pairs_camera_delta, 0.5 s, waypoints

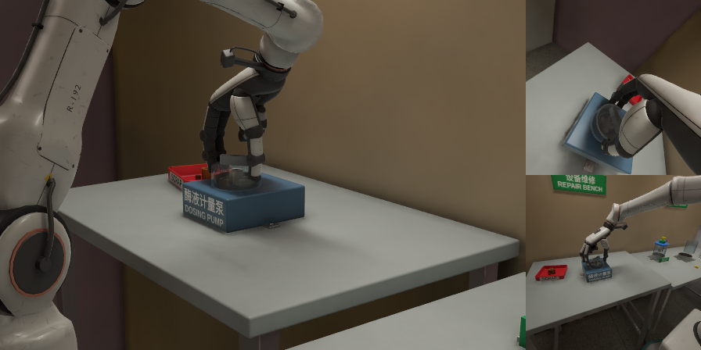R -52 -17 1439, -1 98 22, -57 -19 80, 81, tips 13 14 176, 36 115 178, 10 118 178, -15 61 79, -31 60 72. Camera 408, 0 -97 -23

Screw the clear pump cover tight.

position x=+0 y=+2 z=+1 rotation rx=-0.1 ry=+2.1 rz=+0.3 grip=+8 thumb thumb_x=+0 thumb_y=-5 thumb_z=+0 index index_x=+0 index_y=+5 index_z=+0 middle middle_x=+1 middle_y=+5 middle_z=+0 ring ring_x=+0 ring_y=+0 ring_z=+0 little little_x=+1 little_y=+0 little_z=+0
